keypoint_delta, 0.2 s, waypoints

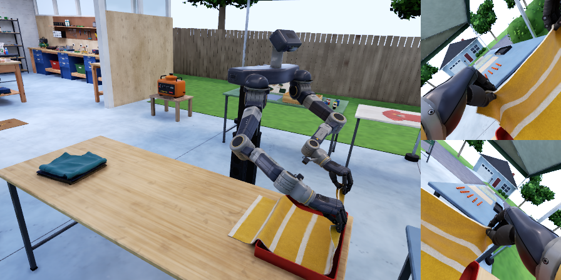R 476 610 764, 43 88 -18, 82 -47 -33, 0, tips 19 50 121, 20 60 125, 4 44 124, -12 47 122, -28 49 109. L 607 616 1001, 30 88 -36, -56 47 68, 0, tips 14 -40 124, 22 -49 125, 3 -49 126, -13 -47 122, -28 -49 109. Base. Camera 1627, 2 37 93, 100 -4 0

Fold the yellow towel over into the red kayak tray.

R468521518502499501502498500t503531478i500476489m502491494r500501500 L472520517498500499498500499t507456473i495526485m503513493r500500500l500500500 B499500500
